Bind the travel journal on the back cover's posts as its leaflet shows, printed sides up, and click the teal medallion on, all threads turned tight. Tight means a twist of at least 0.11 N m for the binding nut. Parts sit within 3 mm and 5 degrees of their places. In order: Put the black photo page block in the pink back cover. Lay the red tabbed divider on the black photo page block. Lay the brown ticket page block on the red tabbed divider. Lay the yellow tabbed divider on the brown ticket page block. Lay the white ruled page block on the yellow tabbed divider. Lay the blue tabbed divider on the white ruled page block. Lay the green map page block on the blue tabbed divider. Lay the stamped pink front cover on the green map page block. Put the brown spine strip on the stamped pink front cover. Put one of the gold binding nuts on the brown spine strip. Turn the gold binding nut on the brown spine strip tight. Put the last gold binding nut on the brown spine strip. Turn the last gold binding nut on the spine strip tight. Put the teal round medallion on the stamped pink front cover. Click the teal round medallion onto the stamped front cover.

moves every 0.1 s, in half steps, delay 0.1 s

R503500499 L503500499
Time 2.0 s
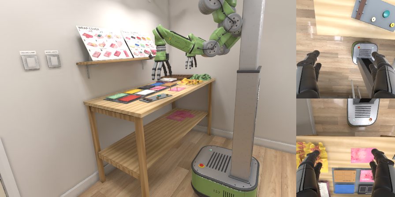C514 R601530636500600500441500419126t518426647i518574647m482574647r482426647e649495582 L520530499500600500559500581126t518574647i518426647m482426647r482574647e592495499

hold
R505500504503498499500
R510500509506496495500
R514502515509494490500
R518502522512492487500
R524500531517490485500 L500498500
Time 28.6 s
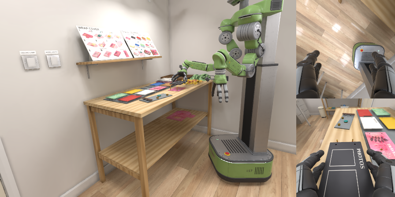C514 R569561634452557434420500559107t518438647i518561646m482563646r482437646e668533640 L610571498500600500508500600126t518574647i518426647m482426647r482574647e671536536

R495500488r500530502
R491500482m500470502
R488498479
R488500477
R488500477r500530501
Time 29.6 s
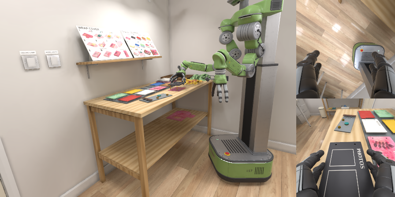C514 R564562625452557433419500559107t518438647i518561646m482563646r482438646e666534640 L610571498500600500508500600126t518574647i518426647m482426647r482574647e671536536

hold
R502502501
R503504499
R503504499m500468501
R502502501
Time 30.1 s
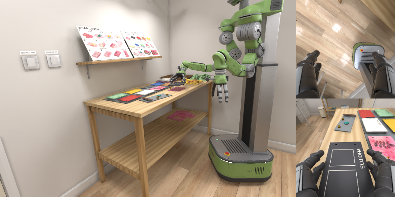C514 R564563625452557434419500559107t518438647i518561646m482563646r482438646e666534640 L610571498500600500508500600126t518574647i518426647m482426647r482574647e671536536

R500500500508500496500
R499500497514500490500r500532501
R499498496521500486500
R498498493527500481500
R498498493527500479500m500467501
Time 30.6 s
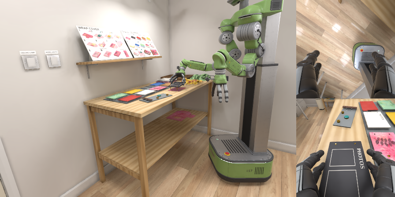C514 R564564625457568441419500559107t518438647i518561646m482563646r482438646e664533640 L610571498500600500508500600126t518574647i518426647m482426647r482574647e671536536

R497500495527500479500
R497502495529500480500
R497502495529500480500
R497502495527500479500
R498504493527500481500r500533501
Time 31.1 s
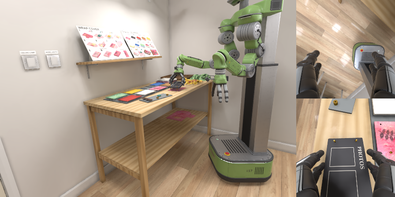C514 R563566624472588462419500559107t518438647i518561646m482563646r482438646e656527638 L610571498500600500508500600126t518574647i518426647m482426647r482574647e671536536

R497502495524500484500m500466501
R499502497519500487500
R501506498
R503512499
R504518501
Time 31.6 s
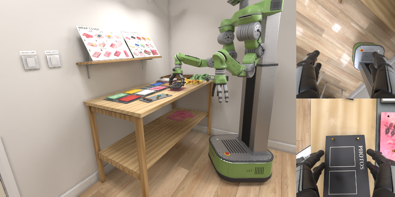C514 R562568623483596476419500559107t518438647i518561646m482563646r482438646e649523636 L610571498500600500508500600126t518574647i518426647m482426647r482574647e671536536

R504522501
R502526501
R502524501r500534501
R502520501m500465501
R502514501
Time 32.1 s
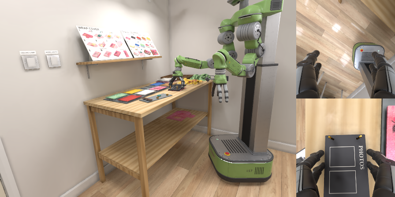C514 R563574623483596476419500559107t518438647i518561646m482563646r482438646e650526636 L610571498500600500508500600126t518574647i518426647m482426647r482574647e671536536

R500506500
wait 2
Rt500497500i500503500m500468502r500532502
Rt500492500i500509500m500473505r500526505
Ri500508500m500475506r500524506
Rm500476506r500523506
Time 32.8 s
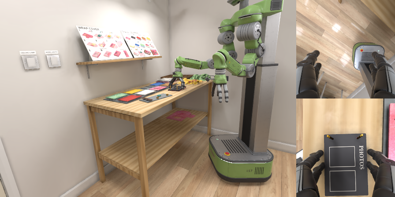C514 R562575623482596476419500559115t518434647i518565647m482562647r482437647e650526636 L610571498500600500508500600126t518574647i518426647m482426647r482574647e671536536

Rm500478504r500522504
Rm500480503r500521503
Rm500481503r500520503
Rm500483503r500518503
Rm500484502r500517503
Rm500486502r500515502
Rm500487502r500514502
Rm500489501r500513502
Rm500490501r500511502
Rm500492501r500510501
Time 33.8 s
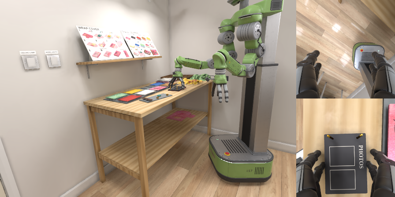C514 R562575623483596476419500559124t518430647i518570646m482563649r482437649e650526636 L610571498500600500508500600126t518574647i518426647m482426647r482574647e671536536

Rm500493501r500509501
Rm500494501r500508501
Rm500496501r500506501
Rm500497501r500505501
Rm500498501r500503501
Rm500499500r500502501
Rm500499500r500501500
Rm500500499r500499500
Rm500501500r500498500
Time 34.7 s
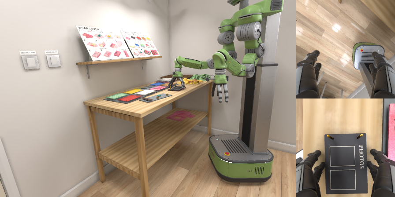C514 R562575623483596476419500559124t518430647i518570646m482565648r482436648e649526636 L610571498500600500508500600126t518574647i518426647m482426647r482574647e671536536

Rm500502499r500498499
Rm500502500r500497499
Rm500503499r500496499
Rr500496499
Rm500503499
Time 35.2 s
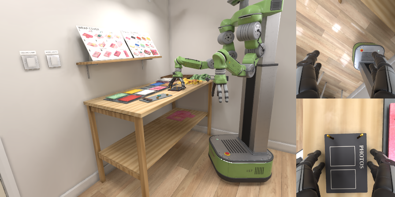C514 R563575623483596476419500559124t518430647i518570646m482567647r482433647e650526636 L610571498500600500508500600126t518574647i518426647m482426647r482574647e671536536

hold
hold
R502486501
R502474501
R502462501
R501454503
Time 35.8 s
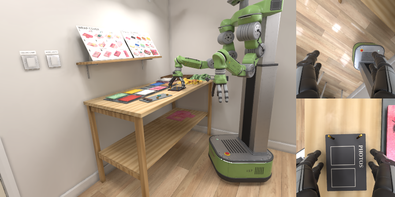C514 R563573623483596476419500559124t518430647i518570646m482570646r482431647e650525636 L610571498500600500508500600126t518574647i518426647m482426647r482574647e671536536

R498448512503500497500
R497448524506500495500
R491456541514502490500
R487468555522504484500
R486474558522504482500e446466506
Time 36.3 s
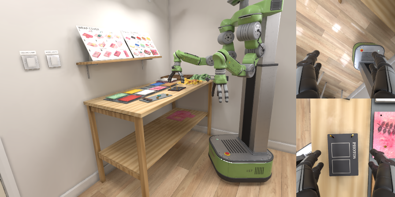C514 R562561629486597481420500560124t518430647i518570646m482570646r482431647e645518637 L610571498500600500508500600126t518574647i518426647m482426647r482574647e671536536

R488478557522504484500
R491482549519504487500
R495486536514502490500
R498492520
R500496506503500499500
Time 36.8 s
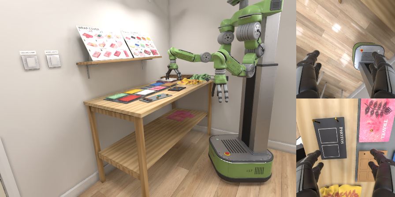C514 R559556643500600499422501562124t518430647i518570646m482570646r482431647e634510638 L610571498500600500508500600126t518574647i518426647m482426647r482574647e671536536

hold
hold
hold
B503503500
R502500501 B508508500
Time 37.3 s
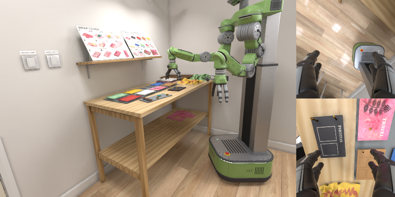C514 R558555643500600500422501562124t518430647i518570646m482570646r482431647e633509638 L610571498500600500508500600126t518574647i518426647m482426647r482574647e671536536

B513514500
B519519500
B525524500
B530529500
B534534500
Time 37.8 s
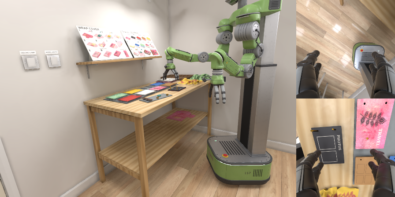C514 R550555636500600500422500562124t518430647i518570646m482570646r482431647e624510631 L601571491500600500508500600126t518574647i518426647m482426647r482574647e662536528

B539538500
B542542500
B545545500
B547547500
B550549500
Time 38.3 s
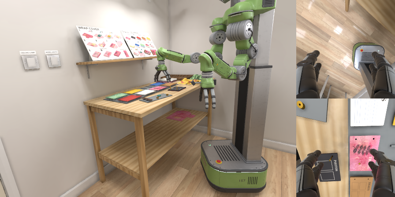C514 R527555617500600500422501562124t518430647i518570646m482570646r482431647e602510612 L578571471500600500508500600126t518574647i518426647m482426647r482574647e639536509

B551550500
B551551500
B551551500
B550550500
B549548501
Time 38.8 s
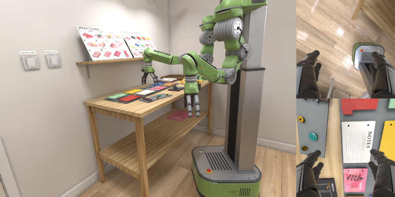C514 R497556592501600500422501562124t518430647i518570646m482570646r482431647e573510587 L549571446500600500508500600126t518574647i518426647m482426647r482574647e610536484

B547546501
B544544500
B541541500
B537537500
B533533500
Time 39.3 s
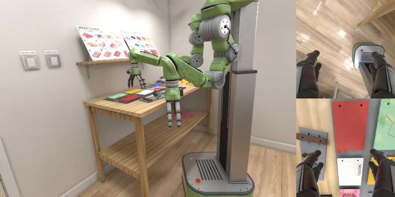C514 R471556569501600500422501562124t518430647i518570646m482570646r482431647e546510564 L522571424500600500508500600126t518574647i518426647m482426647r482574647e584536462

B528528500
B524523500
B518517500
B512512500
B506507500
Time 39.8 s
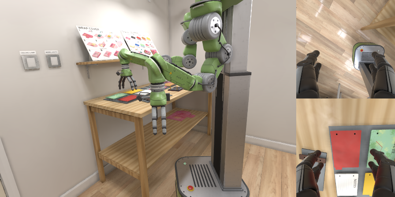C514 R455555556501600500422500562124t518430647i518570646m482570646r482431647e531510551 L507571411500600500508500600126t518574647i518426647m482426647r482574647e568536449

hold
hold
hold
hold
hold
